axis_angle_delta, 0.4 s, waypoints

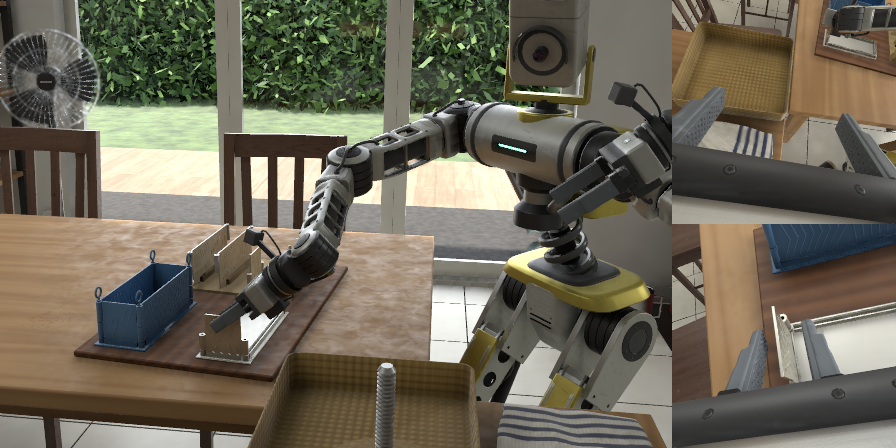R 644 -98 88, 57 -53 -63, -68 -73 0, 35. L 339 357 367, 63 -48 -62, -63 -77 -4, 110. Base. Camera 1099 1088 635, -47 -83 -29, -87 49 1

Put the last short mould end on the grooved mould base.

right position: -1.3 0.7 2.3; rotation: 0.72 -0.67 0.18 0.2
left position: 0.0 0.1 0.0
base: 0.0 0.0 0.0
